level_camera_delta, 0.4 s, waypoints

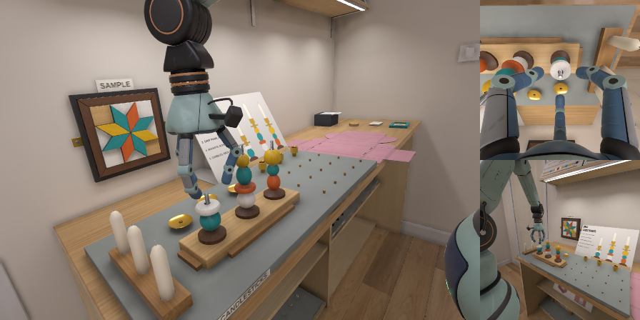R -77 157 381, 0 100 0, -96 0 -28, 58, tips 0 -37 147, 32 19 146, -32 19 146. Base. Camera 1109, -3 31 95, 100 9 0

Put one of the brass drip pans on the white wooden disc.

R500500500500500500564t500463502i531518502m468518502 B500499500
